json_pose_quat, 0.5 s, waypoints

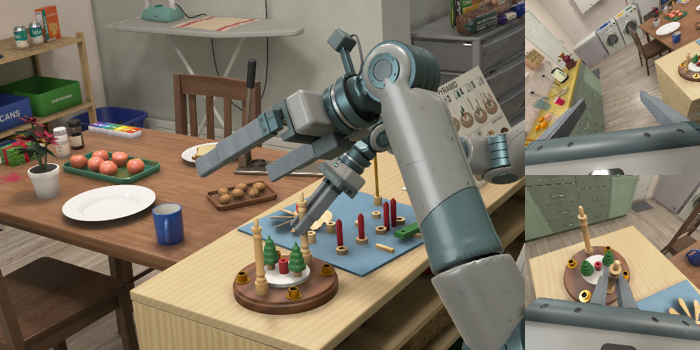R 703 -51 117, 52 49 -70, 69 -72 0, 17. L 459 554 491, 86 1 -52, -21 -91 -36, 128. Base. Camera -105 1473 876, 47 -81 -35, -88 -47 -9
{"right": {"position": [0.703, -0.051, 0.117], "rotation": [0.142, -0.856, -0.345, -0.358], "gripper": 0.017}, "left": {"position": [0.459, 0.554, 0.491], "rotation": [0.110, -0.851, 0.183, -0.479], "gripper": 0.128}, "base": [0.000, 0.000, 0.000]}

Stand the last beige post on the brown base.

{"right": {"gripper": 0.037}, "left": {"position": [0.460, 0.554, 0.491]}}
